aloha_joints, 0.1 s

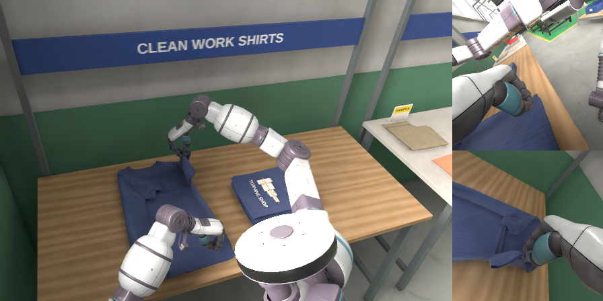R joints 121 64 -67 80 93 -82 -18, 804 -496 176, -14 -11 -98, 82 55 -18, 0, tips 22 50 154, 30 66 155, 6 62 154. L joints 97 15 -59 118 99 -81 -32, 446 -188 97, -11 -16 -98, 58 79 -19, 0, tips 20 -51 153, 30 -65 155, 6 -63 154. Torso joints 282. Base. Camera 49 607 1262, 34 -70 -62, -87 -49 8
[1.686, 0.268, -1.031, 2.052, 1.728, -1.407, -0.551, 0.00, 0.020, -0.051, 0.153, 0.030, -0.065, 0.155, 0.006, -0.063, 0.154, 2.119, 1.122, -1.176, 1.403, 1.623, -1.436, -0.323, 0.00, 0.022, 0.050, 0.154, 0.030, 0.066, 0.155, 0.006, 0.062, 0.154, 0.282, 0.000, 0.000, 0.000]

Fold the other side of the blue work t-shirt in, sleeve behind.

[1.679, 0.282, -1.017, 2.048, 1.745, -1.408, -0.573, 0.00, 0.021, -0.054, 0.152, 0.030, -0.063, 0.154, 0.006, -0.063, 0.154, 2.130, 1.082, -1.177, 1.377, 1.609, -1.454, -0.318, 0.00, 0.026, 0.083, 0.139, 0.029, 0.044, 0.145, 0.007, 0.054, 0.149, 0.282, 0.000, 0.000, 0.000]
